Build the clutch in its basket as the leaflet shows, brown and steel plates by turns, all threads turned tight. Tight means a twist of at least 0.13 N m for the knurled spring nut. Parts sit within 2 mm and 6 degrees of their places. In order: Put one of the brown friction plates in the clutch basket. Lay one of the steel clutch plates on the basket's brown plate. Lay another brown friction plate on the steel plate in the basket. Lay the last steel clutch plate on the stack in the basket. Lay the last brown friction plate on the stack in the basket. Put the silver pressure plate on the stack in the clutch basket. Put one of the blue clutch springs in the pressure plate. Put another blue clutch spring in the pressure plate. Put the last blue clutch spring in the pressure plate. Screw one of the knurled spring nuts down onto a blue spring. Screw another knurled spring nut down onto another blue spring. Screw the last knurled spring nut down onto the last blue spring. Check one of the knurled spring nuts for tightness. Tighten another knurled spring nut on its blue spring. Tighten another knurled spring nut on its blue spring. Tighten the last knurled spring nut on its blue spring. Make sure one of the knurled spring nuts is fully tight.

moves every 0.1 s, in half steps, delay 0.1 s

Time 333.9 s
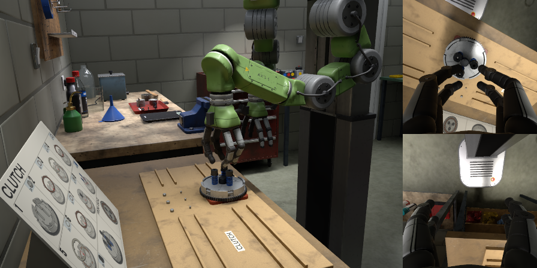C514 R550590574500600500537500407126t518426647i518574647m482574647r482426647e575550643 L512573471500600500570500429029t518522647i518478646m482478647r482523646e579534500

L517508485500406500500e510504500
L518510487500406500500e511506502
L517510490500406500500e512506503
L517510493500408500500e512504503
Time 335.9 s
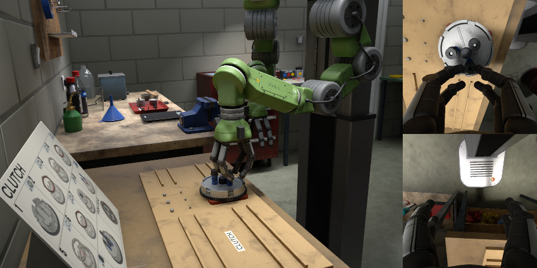C514 R550590574500600500537500407126t518426647i518574647m482574647r482426647e575550643 L518581468500600500591500542017t518516647i518483646m482485647r482516647e585539501

Lt500501499i500499500m500505500r500495500
L500502500500502500500t500497499i500501500m500501500r500499500
L500502500500508500500t500485495i500517493m500515493r500485493
L499500498500516500500t500475489i500532483m500529483r500471483
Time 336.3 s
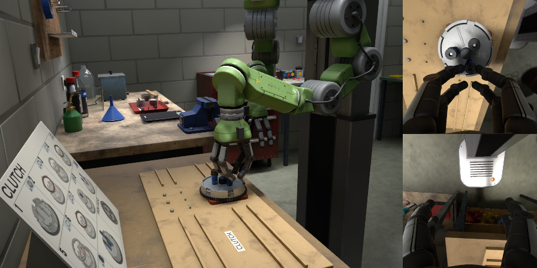C514 R550590574500600500537500407126t518426647i518574647m482574647r482426647e575550643 L518582468500600500592500540017t518516647i518483647m482489646r482511646e584539501

L497498500500520500500t500469483i500541474m500536475r500464475
L496498498500522500500m500531478r500469478
L496498501498524501500i500541474m500531478r500469478
L494498502498524501500
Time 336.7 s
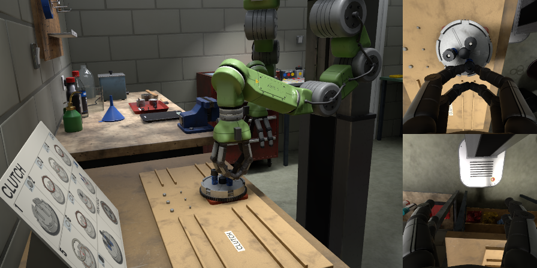C514 R550590574500600500537500407126t518426647i518574647m482574647r482426647e575550643 L518582467501600500596499526011t518513646i518485646m482496643r482505643e584539500

L495498504500524500500
L495498504501524502500
L497498502501516502500
L498498504
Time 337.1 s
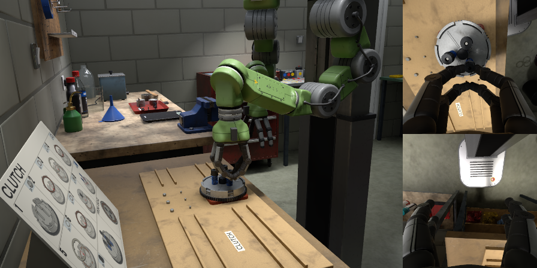C514 R550590574500600500537500407126t518426647i518574647m482574647r482426647e575550643 L517582467500600500599500511011t519513646i518485646m482496643r482505643e583540500

hold
hold
L498498504500510500500
L496498505500520500500
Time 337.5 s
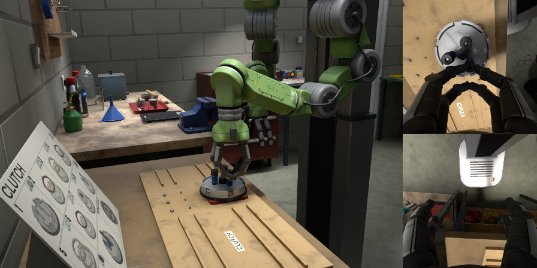C514 R550590574500600500537500407126t518426647i518574647m482574647r482426647e575550643 L517582467500600500600500509011t519513646i518485646m482496643r482505643e583540500

L495498504500526500500
L496498505501526502500e497494500
L495498506501526502500
L495498506500526500500
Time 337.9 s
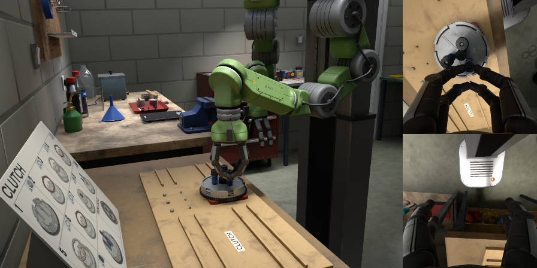C514 R550590574500600500537500407126t518426647i518574647m482574647r482426647e575550643 L516582467500600500600500492012t519513646i518485646m482496643r482505643e582540500

L495498506500526500500t499470483i501539475
L496498505500524500500
L498498504501516502500
hold
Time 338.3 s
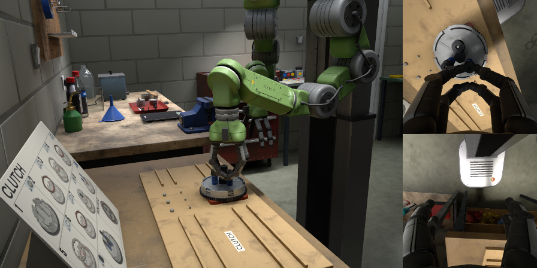C514 R550590574500600500537500407126t518426647i518574647m482574647r482426647e575550643 L515582467500600499597500476012t519513646i518485646m482496643r482505643e581540500

hold
hold
hold
hold
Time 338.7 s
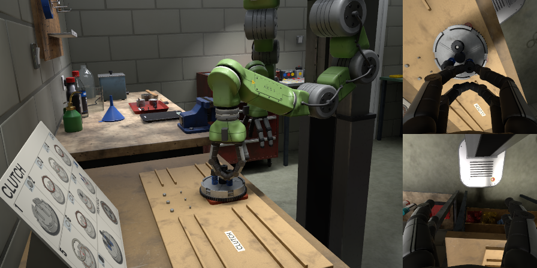C514 R550590574500600500537500407126t518426647i518574647m482574647r482426647e575550643 L515582467500600500597500475012t519513646i518485646m482496643r482505643e582541500

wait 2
Li501540475
Li501540475
Li501540475
Lt499470482i501540475
Li502540475
Li502540475
